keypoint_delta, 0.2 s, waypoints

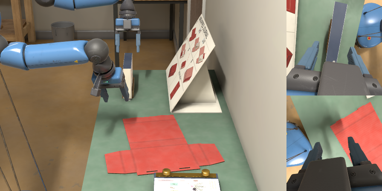R -96 669 1436, 22 88 42, 97 -14 -21, 63. L -66 620 1778, 0 93 -36, -100 0 1, 70. Base. Camera 792, 0 42 91, 100 1 0

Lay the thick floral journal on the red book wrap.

R499499501501501498501500499 L500555491540490477460490479
